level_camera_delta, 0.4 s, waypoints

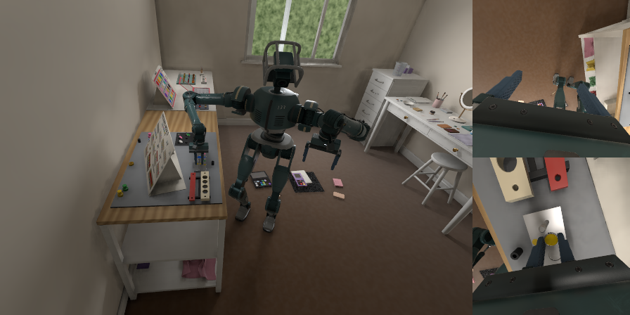R -162 866 1127, 2 99 -17, -99 0 -11, 25. L 396 588 810, 0 100 0, -92 0 40, 110. Base. Camera 906, 4 59 81, 100 -7 0

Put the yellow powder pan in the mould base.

R500504500500500500496 L500500500 B500500500
